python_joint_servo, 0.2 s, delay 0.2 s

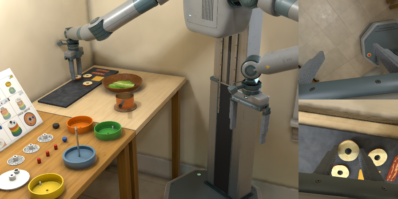R joints 54 28 104 58 -61 -77 -32, 375 -796 49, 1 0 -100, -88 -48 -1, 54. L joints 1 84 -45 141 50 -69 62, 266 404 153, 0 0 -100, 0 -100 0, 128. Torso joints 902. Base. Camera 1279 1197 877, -53 -74 -42, -80 59 -3
right.servo_j([0.947, 0.490, 1.821, 1.010, -1.057, -1.351, -0.556])
right.gripper.move(0.054)
left.servo_j([0.017, 1.467, -0.787, 2.468, 0.865, -1.211, 1.075])
left.gripper.move(0.128)
torso.move(0.902)
base.move(0.000, 0.000, 0.000)

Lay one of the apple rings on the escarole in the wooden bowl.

right.servo_j([0.984, 0.286, 1.862, 1.545, -1.006, -1.473, -0.871])
right.gripper.move(0.053)
left.servo_j([0.017, 1.469, -0.786, 2.469, 0.865, -1.211, 1.076])
